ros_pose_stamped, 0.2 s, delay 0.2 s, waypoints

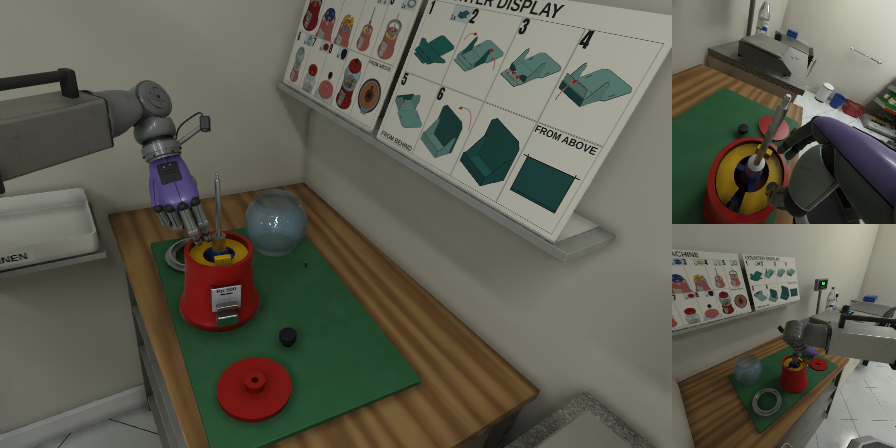R 672 -60 206, 24 -11 -97, -57 -82 -5, 41, tips 15 20 122, 23 75 123, 6 76 123, -8 31 78, -18 32 70. Base. Camera 203 -587 646, 76 40 -51, 53 -84 12
pose: {position: {x: 0.6722, y: -0.0603, z: 0.2063}, orientation: {x: 0.945, y: -0.300, z: 0.131, w: 0.014}}
gripper: {position: 0.0407}
thumb: {thumb_x: 0.0146, thumb_y: 0.0199, thumb_z: 0.1216}
index: {index_x: 0.0234, index_y: 0.0754, index_z: 0.1229}
middle: {middle_x: 0.0063, middle_y: 0.0759, middle_z: 0.1231}
ring: {ring_x: -0.0085, ring_y: 0.0312, ring_z: 0.0781}
little: {little_x: -0.0180, little_y: 0.0323, little_z: 0.0699}
base: {forward: 0.0000, left: 0.0000, turn_left: 0.000}

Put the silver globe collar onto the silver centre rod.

pose: {position: {x: 0.6698, y: -0.0578, z: 0.2093}, orientation: {x: 0.945, y: -0.300, z: 0.130, w: 0.014}}
gripper: {position: 0.0402}
thumb: {thumb_x: 0.0141, thumb_y: 0.0195, thumb_z: 0.1219}
index: {index_x: 0.0236, index_y: 0.0762, index_z: 0.1231}
middle: {middle_x: 0.0063, middle_y: 0.0755, middle_z: 0.1231}
ring: {ring_x: -0.0085, ring_y: 0.0311, ring_z: 0.0774}
little: {little_x: -0.0176, little_y: 0.0329, little_z: 0.0700}
base: {forward: -0.0002, left: -0.0003, turn_left: 0.001}
